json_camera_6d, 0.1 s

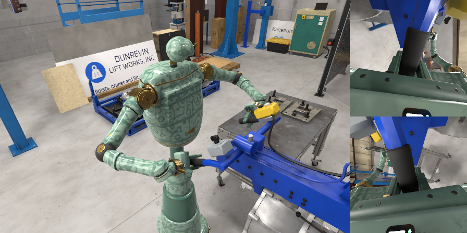R 110 202 1018, 80 -8 59, 12 99 -4, 34. L 407 39 1264, -55 66 -51, -58 -74 -34, 34. Base. Camera 1418, -4 -85 -52
{"right": {"position": [0.110, 0.202, 1.018], "rotation": [0.587, -0.103, -0.803, 0.121, 0.992, -0.038], "gripper": 0.034}, "left": {"position": [0.407, 0.039, 1.264], "rotation": [0.599, -0.110, -0.793, -0.582, -0.740, -0.337], "gripper": 0.034}, "base": [0.000, 0.000, 0.000]}

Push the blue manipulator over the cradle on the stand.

{"right": {"position": [0.111, 0.202, 1.017], "rotation": [0.592, -0.104, -0.800, 0.125, 0.991, -0.036], "gripper": 0.074}, "left": {"position": [0.407, 0.039, 1.263], "rotation": [0.597, -0.111, -0.795, -0.582, -0.742, -0.333], "gripper": 0.074}, "base": [0.000, 0.000, 0.000]}
